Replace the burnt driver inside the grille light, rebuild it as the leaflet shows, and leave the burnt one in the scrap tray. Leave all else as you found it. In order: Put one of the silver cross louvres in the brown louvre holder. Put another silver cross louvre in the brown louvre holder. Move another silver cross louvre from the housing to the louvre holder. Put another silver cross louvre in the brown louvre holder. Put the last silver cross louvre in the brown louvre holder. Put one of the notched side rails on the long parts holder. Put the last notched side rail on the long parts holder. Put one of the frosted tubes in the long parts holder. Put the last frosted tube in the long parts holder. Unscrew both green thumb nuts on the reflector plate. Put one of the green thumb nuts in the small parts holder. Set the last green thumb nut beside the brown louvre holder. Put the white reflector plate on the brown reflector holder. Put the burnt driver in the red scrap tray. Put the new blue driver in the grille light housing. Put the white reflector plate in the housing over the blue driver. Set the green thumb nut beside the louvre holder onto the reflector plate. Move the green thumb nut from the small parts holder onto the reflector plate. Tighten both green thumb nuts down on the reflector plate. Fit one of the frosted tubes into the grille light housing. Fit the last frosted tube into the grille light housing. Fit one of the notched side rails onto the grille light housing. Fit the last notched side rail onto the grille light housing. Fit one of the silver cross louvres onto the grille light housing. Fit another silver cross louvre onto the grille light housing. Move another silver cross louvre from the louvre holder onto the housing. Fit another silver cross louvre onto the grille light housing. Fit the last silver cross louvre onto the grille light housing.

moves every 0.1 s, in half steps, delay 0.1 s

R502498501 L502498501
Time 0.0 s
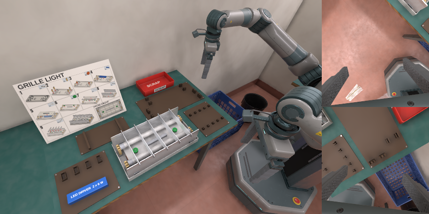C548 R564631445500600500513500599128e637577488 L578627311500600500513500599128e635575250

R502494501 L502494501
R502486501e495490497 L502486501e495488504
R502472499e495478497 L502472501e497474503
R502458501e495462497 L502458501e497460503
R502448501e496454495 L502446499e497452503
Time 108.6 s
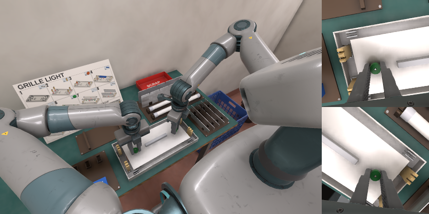C548 R523671370500600500530500595023e585567416 L477670341500600500573500568023e402585306

R501498498500374500500 L501498498500374500500
R501498498500412500500 L501498498500412500500
R501498498500454500500 L501498498500454500500
hold
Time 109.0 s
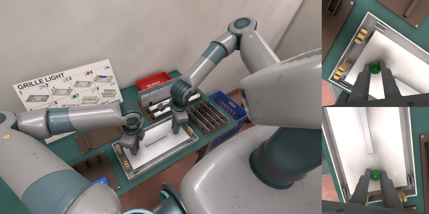C548 R523670370500600500472500596023e584565415 L477670341500600500524500597023e401588306

hold
hold
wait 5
R501498498500502500512 L499498497500500500512
hold
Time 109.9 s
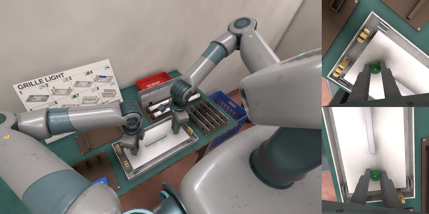C548 R523670370500600500470500596026e584565415 L477670341500600500522500598024e401588306

R501498498500500500500
hold
R501498498500524500500 L503498499500526500500
R501498498500570500500e502506501 L503498499500570500500
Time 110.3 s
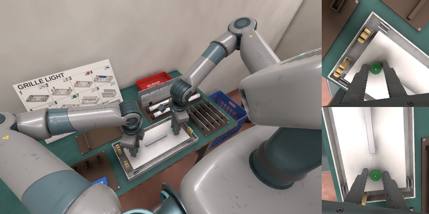C548 R523670370500600500471500596035e584565415 L476670341500600500523500597035e401587305

R501498498500608500500 L501498498500608500500
R501498498500628500500e505512503 L501500498500628500500e502480504
R501500498500634500500 L501500498500634500500
R501500498500636500500e505514503 L501498498500636500500
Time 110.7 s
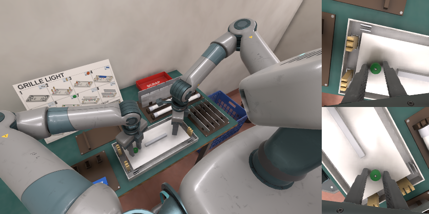C548 R523670370500600500533500594035e585567416 L476671341500600500576500565035e402584306

R501500498500636500500 L501498498500636500500
R501498498500636500500 L501498498500636500500
R501498498500636500500e505516503 L501498498500636500500e506480506
R501498498500636500500 L500498500500636500500
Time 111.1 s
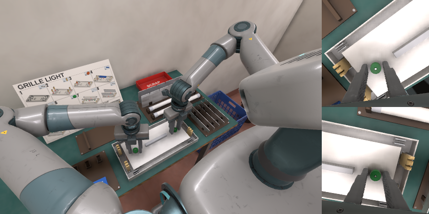C548 R523670370500600500592500539035e586570416 L476671341501600500599499488035e402582306

R501498498500636500500 L501498498500636500500
R501500498500636500500e510516503 L501500498500636500500
R501498498500636500500 L501498498502636501500e504480505
R501498498500636500500 L501498498502636501500
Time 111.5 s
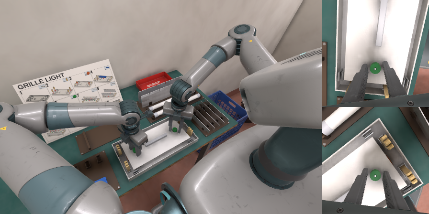C548 R523671370500600500591500458035e587572417 L476671341501600500558499419035e403578307

R501496498500636500500 L501496498502636501500
R501500498500636500500e508522502 L501498498500636500500
R501500498500636500500 L501498498500638500500e508478507
R501498498500636500500 L503500499500638500500
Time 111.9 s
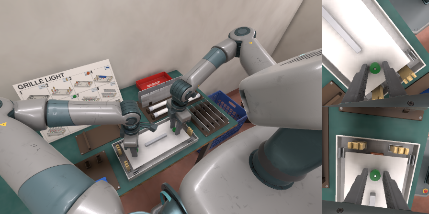C548 R523670370500600499531499405035e588575417 L476670341500600500479500402035e404575308

R501498498500636500500 L503498499500636500500
R501500498500638500500e508518502 L501500498500636500500
R500498500500636500500 L500498500500636500500
R501498498501636498500 L499498497500636500500e503482502
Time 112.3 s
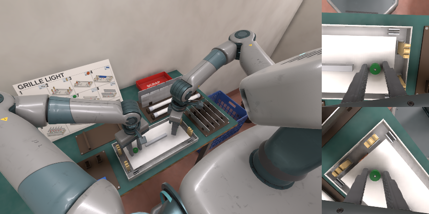C548 R523670370500600499450499413035e589578417 L477671341500600500413500450035e405572309

R501498498501636498500 L501496498500636500500
R501500498500636500500e500516500 L501498498500636500500
R501500498500626500500 L501500498500626500500
R501498498500610500500 L501500498500608500500
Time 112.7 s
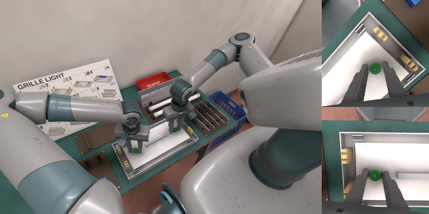C548 R523670370500600500402500478035e590581418 L477670341500600500405500530035e406568310

R501500498500578500500 L501500498500578500500
R501498498500544500500 L501498498500544500500
hold
R501498498 L501498498
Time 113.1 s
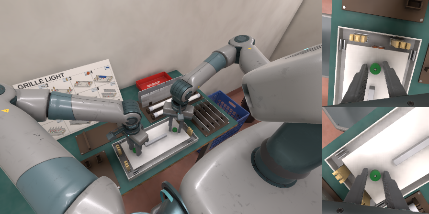C548 R523670370500600499402500522035e591583418 L477671341499600500426500568035e406567311

R501498498502500501478 L501498498500500500478
hold
hold
hold
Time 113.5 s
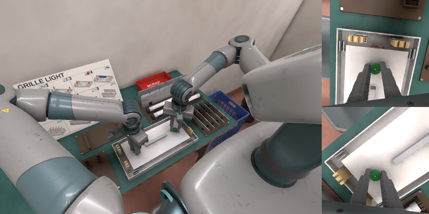C548 R523670370500600500403500523023e591583418 L477671341499600500427500568023e406567311

R501498498500474500500 L501498498501474498500
R501498498500430500500e495486497 L501498498501430498500
R501498498500392500500 L501498498500392500500e493516491
R501498498500372500500 L501498498500372500500
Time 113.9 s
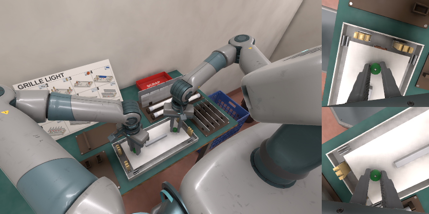C548 R523670370500600500401500489023e590581418 L477670341500600500409500540023e406569310

R501498498502366501500e492480498 L501498498500366500500
R501498498502364501500 L500498500500364500500
R501498498502364501500 L500498500500364500500
R501498498500364500500e494486499 L500498500500364500500e494516494
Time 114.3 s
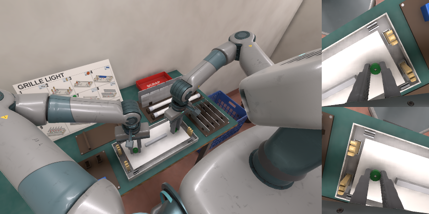C548 R523670370500600500449500414023e589578417 L477670341500600500413500451023e405572309

R501498498500364500500 L500498500500364500500
R501498498500364500500e492480498 L498498499500362500500
R501498498500364500500 L498498499500362500500
R501498498500364500500 L498498499500364500500
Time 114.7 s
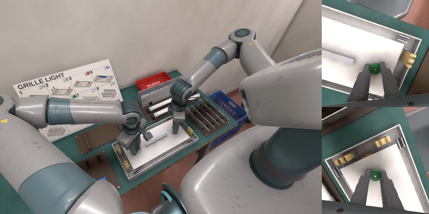C548 R523670370500600500518500402023e588575417 L477670341500600499468500405023e404575308

R501498498500362500500e498486499 L498498499502364501500e494516494
R501498498500362500500 L499498497502364501500
R501498498500364500500e497482498 L499498497502364501500
R501498498499364502500 L499498497500364500500
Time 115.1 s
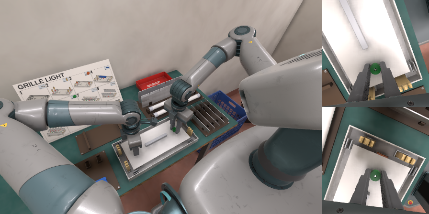C548 R523670370500600500585500448023e587572417 L477670341501600500548500412023e403578307

R501498498500364500500e492484498 L499498497499364502500e497516498
R501498498500364500500 L499498497499364502500
R501498498500364500500e494484499 L499498497499364502500
R501498498500364500500 L499498497500362500500
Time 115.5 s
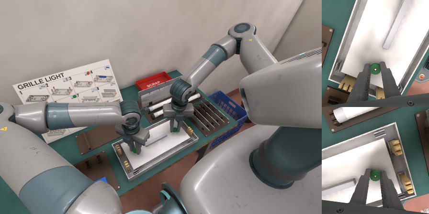C548 R523670370500600500596500528023e586570416 L477670341500600500597500476023e402581307

R501498498500364500500e495484497 L499498497500362500500e498516496
R501498498500364500500 L500498496500364500500
R501498498500364500500e495484497 L500498496500366500500
R501498498500364500500 L500498496500366500500
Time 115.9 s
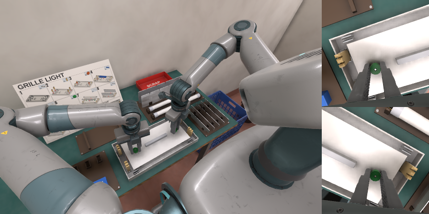C548 R523670370500600500545500589023e585567416 L477670341500600501583500555023e402584306

R501498498500390500500 L500498496500390500500
R501498498500434500500 L502498497498434499500
hold
hold
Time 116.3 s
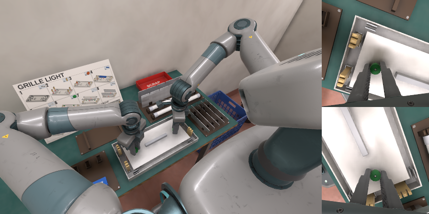C548 R523670370500600500497500600023e584566415 L476670341500600500547500588023e401587306

hold
L502498497500500500500
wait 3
R501498498500500500512 L502498497500500500512
hold
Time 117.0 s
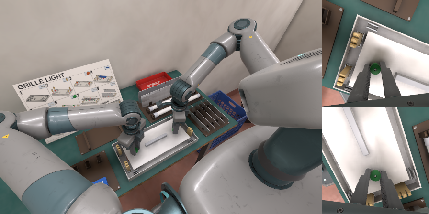C548 R523670370500600500497500600029e584566415 L476670341500600500547500588023e401587306

hold
hold
R501500498500524500500e502500501 L500498500500526500500e502490501
R501500498500568500500 L500498500500570500500
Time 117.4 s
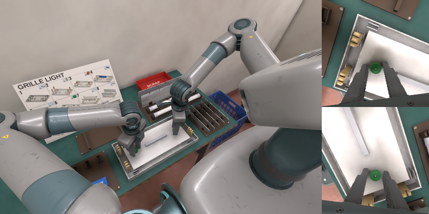C548 R523670370500600500497500600035e584566415 L477670341500600500547500588035e401586306

R501498498500608500500e505510503 L500498500500608500500
R501498498500630500500 L501498498500628500500
R501498498500636500500e507514504 L501498498500634500500
R501500498500636500500 L501500498500636500500
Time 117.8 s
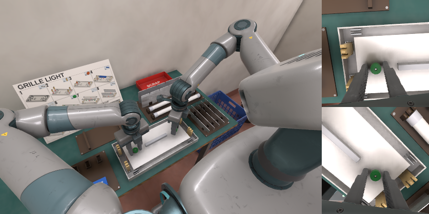C548 R523670370500600500557500582035e585568416 L476670341500600500590500543035e402583306

R501498498500636500500e508514502 L503498499500636500500e504478509
R501498498500636500500 L503498499500636500500
R501498498500636500500e505514503 L501498498500636500500
R503500499500636500500 L501498498500636500500
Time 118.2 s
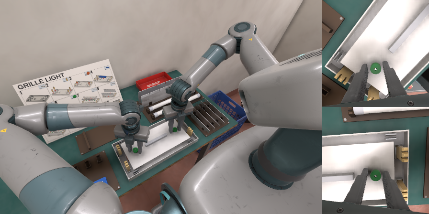C548 R523670370500600500599500513035e586570416 L477670341501600500593499463035e402580307

R501500498500636500500e505514503 L501498498502636501500
R501500498500636500500 L501498498502636501500
R501498498500636500500 L501498498500636500500
R501498498500636500500e510516503 L501498498500636500500e505482503
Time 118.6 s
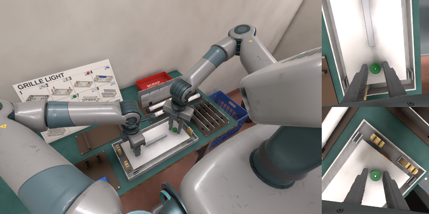C548 R523670370500600500577500436035e587573417 L477670341500600500535500406035e403577308

R501498498500636500500 L501498498500636500500
R501498498500636500500 L501498498502636501500
R501498498500636500500e503516502 L501498498500638500500e508480507
R501498498501636498500 L501498498500638500500
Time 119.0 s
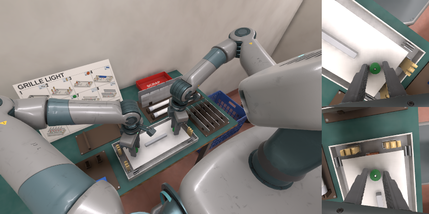C548 R523670370500600499505499400035e589576417 L477670341500600500454500411035e404574308

R501498498500636500500 L501498498500636500500
R501500498500636500500e506518501 L501500498500636500500
R503500499500636500500 L501500498500636500500
R501498498501636498500 L501498498500636500500e506482506
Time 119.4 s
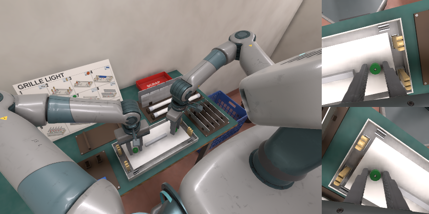C548 R523670370500600499429499429035e590579417 L477670341500600499403500474035e405571309

R501498498501620498500 L501498498500620500500
R501498498501592498500 L501498498501590498500
R501500498502556501500 L501500498500556500500
R499498497502528501500 L500498500500528500500
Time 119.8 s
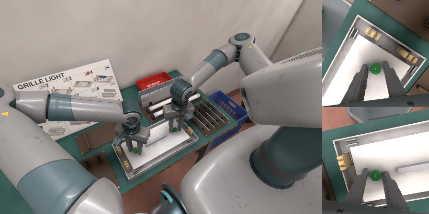C548 R523670370500600500401500489035e590581418 L477670341500600500408500540035e406569310

hold
R501498498500502500500
R501498498500500500478 L501498498500500500478
hold
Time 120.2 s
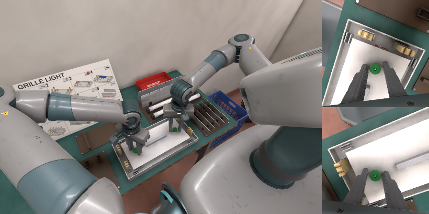C548 R523670370500600500400500497035e590582418 L477670341500600499412500547035e406568310

hold
hold
R501498498500474500500e502492501 L501498498500474500500
R501498498500430500500 L501498498500430500500
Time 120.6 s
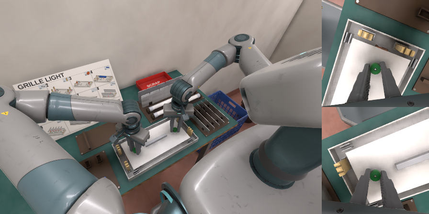C548 R523670370500600500400500493023e590581418 L477670341500600499410500544023e406568310

R501498498500392500500e496484500 L501498498500390500500e492512493
R501498498500372500500 L501498498502372501500
R501498498500366500500e494480499 L501498498502366501500
R501498498500364500500 L501498498500364500500
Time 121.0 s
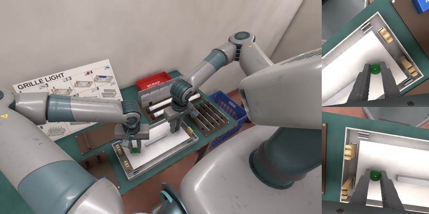C548 R523670370500600500428500430023e589578417 L477670341500600500403500475023e405571309

R501498498500364500500 L501498498500364500500
R501498498500364500500e498486499 L501498498500364500500e494514494
R501498498500364500500 L499498497500364500500
R501498498500364500500e497482498 L499498497500364500500
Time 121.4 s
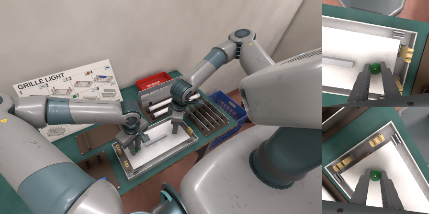C548 R523670370500600500503500400023e588576417 L477670341501600500453500412023e404574308

R501498498500362500500 L499498497499364502500
R501498498500362500500e492480498 L499498497499364502500
R501498498500364500500 L499498497500364500500
R501498498500364500500 L499498497500362500500
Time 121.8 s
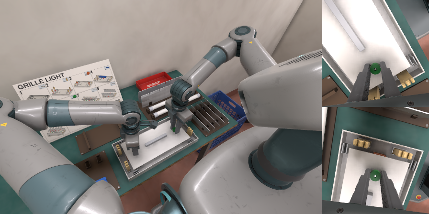C548 R523670370500600500576500435023e587572417 L477670341500600500533500406023e403577308

R501498498500364500500e495488497 L499498497500362500500e498518496
R501498498500364500500 L499498497500364500500
R501498498500364500500e495484497 L499498497500364500500
R501498498500364500500 L499498497498364499500
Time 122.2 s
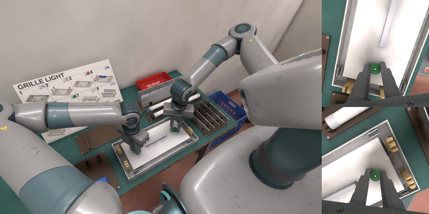C548 R523670370500600500599500512023e586570416 L477670341500600501592500461023e402580307

R501498498500364500500e495484497 L499498497498364499500
R501498498500364500500 L499498497500364500500e496516495
R501498498500364500500 L499498497500364500500
R501498498500364500500e497486498 L499498497500364500500
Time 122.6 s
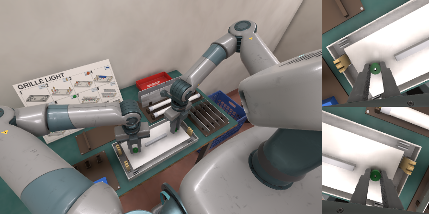C548 R523670370500600500558500582023e585567416 L477670341500600500591500542023e402583306

R501498498500364500500 L501498498500364500500
R501498498500364500500e490486497 L502498497500364500500e497518498
R501498498500390500500 L501498498500390500500
R501496498500434500500 L501496498500434500500
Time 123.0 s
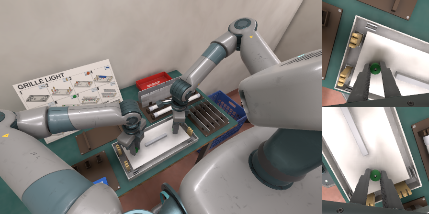C548 R523670370500600500482500598023e584565415 L476670341500600500534500594023e402586306

R501494498 L501494498
R501492498 L501492498
R501492498 L501492498
hold
